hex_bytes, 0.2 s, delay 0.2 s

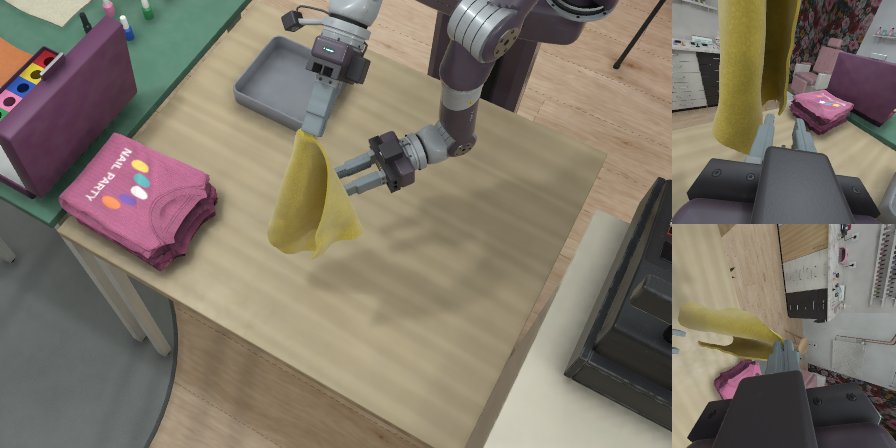R -33 858 630, -32 62 -72, -26 -79 -56, 2. L 9 1111 693, -92 11 -38, -38 0 92, 28. Base. Camera 1300, 0 88 48, 100 0 0

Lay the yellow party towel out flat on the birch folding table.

800800800800800800FFF8107A887877F80380DB2C800800800
